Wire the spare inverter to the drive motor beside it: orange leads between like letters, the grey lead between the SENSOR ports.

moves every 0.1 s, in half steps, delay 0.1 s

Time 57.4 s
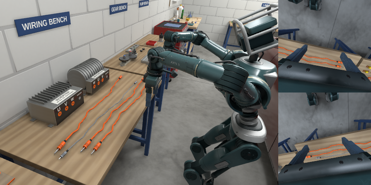C530 R550621531500600500467501406110e606577580 L521618438500600501467500406110e577563387

hold
B502501500
B507505500
B514511499
B522517499
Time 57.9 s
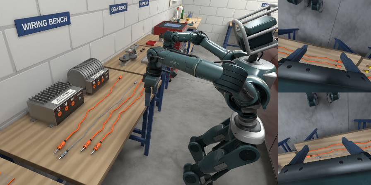C530 R548621531500600500467500406110e605577580 L519618437499600500467500406110e576563387

B528522499
B534526499
B538529498
B543533498
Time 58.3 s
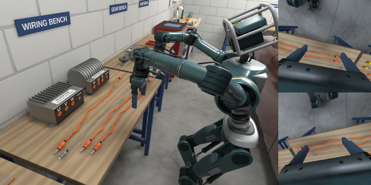C530 R533621526500600500467500406110e591577575 L504618433499600500466500406110e562563383

B546535498
B547536498
B547537498
B548537498
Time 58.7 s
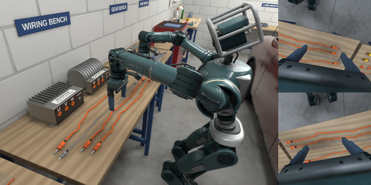C530 R509621519500600500466501406110e569577568 L480618426500600500466500406110e539563376

B546535498
B544533498
B540530498
B535527498
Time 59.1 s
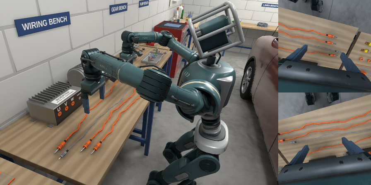C530 R486621512500600500466501406110e546577561 L456618420500600501465500406110e514563369

B529523499
B523518499
B517513499
B510507500
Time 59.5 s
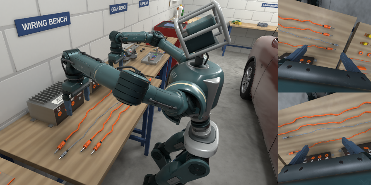C530 R473621508501600501465501406110e530577556 L442618416500600501465500406110e498563364

hold
hold
hold
hold
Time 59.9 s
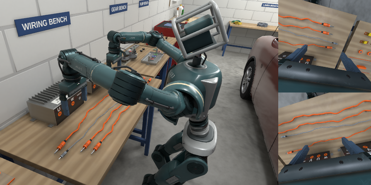C530 R470621508500600500465501406110e527577555 L440618415500600501465500406110e495563363

hold
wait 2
E497505
E486523
E473546
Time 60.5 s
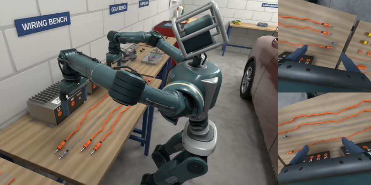C530 R470621508500600500465501406110e527577555 L440618415500600501465500406110e495563363

E466558
E471550
hold
hold
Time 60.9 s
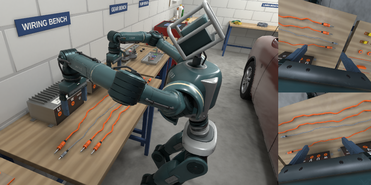C530 R470621508500600500465501406110e527577555 L440618415500600501465500406110e495563363

hold
hold
hold
hold
R501500502500500500497 L500500500500500500497
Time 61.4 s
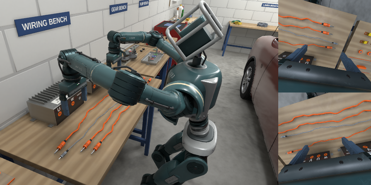C530 R470621508500600500465501406110e527577555 L440618415500600501465500406110e495563363

R505504507500504500500 L502504499500496500500
R512508517503510501492 L504508499499490503491
R523514534503520501500 L508514497499480503500
R533518550505528502491 L512520498498472505491
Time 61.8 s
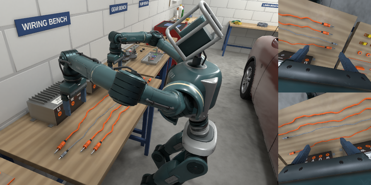C530 R471622509500600501462501407100e528577557 L440619415499600500468500405099e495563363

R541522560505534502500 L514524497498468505500
R546524564505536502490 L516526496496466506491
R546526564505536502500 L516526496496464508500
R545528567507538502490 L516528496498462507489
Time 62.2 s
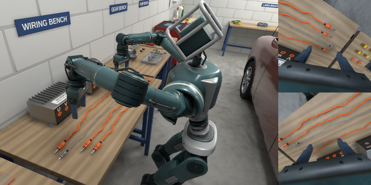C530 R480626521499600505442503419082e537578568 L443624414496600498490497401082e497563361

R545526567507538502500e555504542 L515528495498462505500
R545524567507536502488 L515528495498464505488
R547524566505536502500 L515526495496464508500
R547526566505538502486 L515526495496464508487
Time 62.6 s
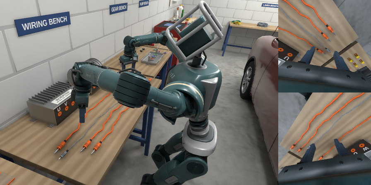C530 R491632537499599511420505441060e549580577 L446631413492599494522495402061e499563360

R548528568507538502500 L518528496498464505500
R548526568507536502485 L518528496498464505485
R548526568507536502500 L515528495498464505500
R550526567507538502494e564518524 L517528494496464506494
